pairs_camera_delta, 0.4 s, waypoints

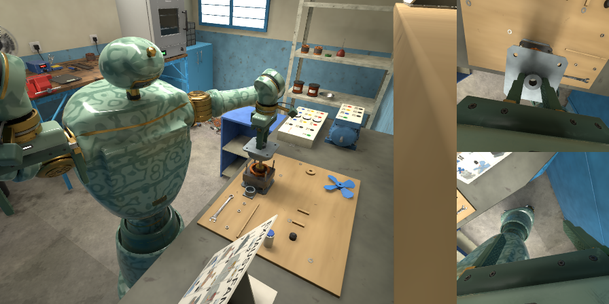R -333 72 442, -3 83 56, -72 37 -59, 110. L 117 -30 837, -3 83 56, -51 47 -72, 31. Base. Camera 633, 3 -83 -56

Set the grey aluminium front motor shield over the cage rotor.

R: position x=+0 y=+0 z=+0 | L: position x=+2 y=+35 z=+21 rotation rx=+0.1 ry=+0.3 rz=-0.2 grip=-31 | base forward=+0 left=-1 turn_left=+0.0
